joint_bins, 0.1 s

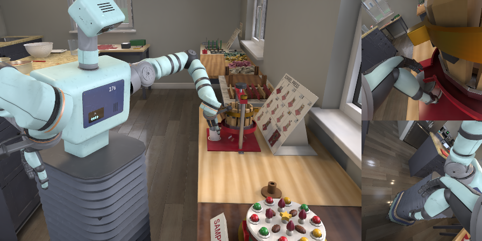R joints -7 139 7 105 -72 124 -16, 318 -378 298, 0 0 -100, -97 25 0, 44, tips 13 11 105, 20 67 106, 6 68 106. L joints 26 96 -49 125 -160 121 -30, 293 505 57, 20 23 -95, 75 -66 0, 68, tips 13 1 105, 20 -79 106, 6 -80 106. Torso joints 205. Base. Camera 838 -634 629, -50 77 -39, 84 54 -2

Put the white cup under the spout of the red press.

128 128 128 128 128 128 128 139 128 128 128 128 128 128 128 128 128 127 134 130 135 132 128 131 214 128 128 128 128 128 128 128 128 128 128 128 128 128
